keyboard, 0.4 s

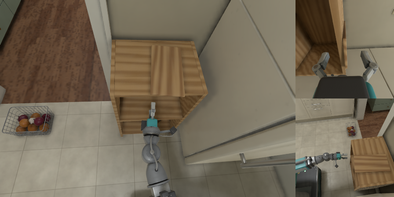R 76 614 272, 4 0 100, 0 -100 0, 70. Camera 1421, 8 89 45, 100 -9 0

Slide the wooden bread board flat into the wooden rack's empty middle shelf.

> d20 w9 e1 x21
